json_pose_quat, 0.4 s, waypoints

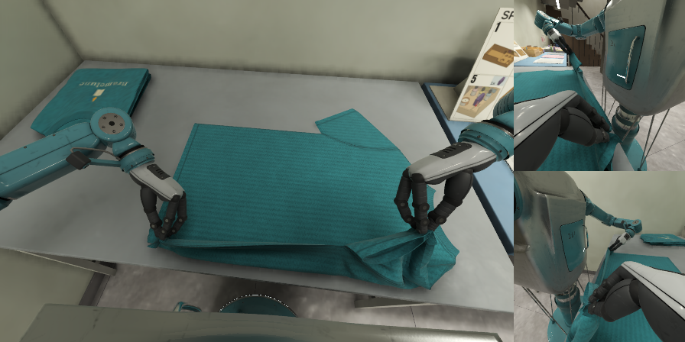R 297 -255 160, -67 5 -75, 13 99 -5, 0, tips 14 35 125, 22 48 125, 4 49 125. L 289 200 70, -72 4 -69, 6 100 0, 0, tips 12 -38 125, 22 -50 126, 4 -53 127. Base. Head 3 56. Camera 162 4 493, 56 3 -83, 5 -100 0
{"right": {"position": [0.297, -0.255, 0.160], "rotation": [0.357, -0.067, -0.932, 0.000], "gripper": 0.000, "thumb": [0.014, 0.035, 0.125], "index": [0.022, 0.048, 0.125], "middle": [0.004, 0.049, 0.125]}, "left": {"position": [0.289, 0.200, 0.070], "rotation": [0.392, -0.026, -0.920, -0.011], "gripper": 0.000, "thumb": [0.012, -0.038, 0.125], "index": [0.022, -0.050, 0.126], "middle": [0.004, -0.053, 0.127]}, "base": [0.000, 0.000, 0.000], "head": [0.055, 0.978]}

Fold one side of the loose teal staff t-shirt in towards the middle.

{"right": {"position": [0.333, -0.255, 0.142], "rotation": [0.359, -0.069, -0.931, 0.006], "thumb": [0.019, 0.074, 0.106], "index": [0.017, 0.023, 0.111], "middle": [0.005, 0.037, 0.119]}, "left": {"position": [0.303, 0.200, 0.064], "rotation": [0.410, -0.025, -0.912, -0.012], "thumb": [0.020, -0.079, 0.105], "index": [0.018, -0.027, 0.113], "middle": [0.005, -0.039, 0.118]}, "base": [0.000, 0.000, 0.001], "head": [0.057, 0.977]}
